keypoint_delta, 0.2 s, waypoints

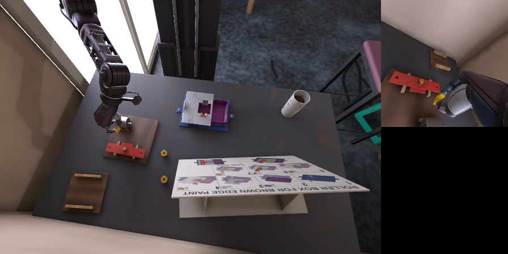R -268 604 276, 0 100 0, -64 0 -77, 7, tips 13 26 104, 13 52 105, 6 37 53, -8 34 48, -18 34 44. Base. Camera 694, -1 91 42, 100 1 0

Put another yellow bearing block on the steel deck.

R524479510494500498508501505t503523492i503478491m500500500r500500500l500501499
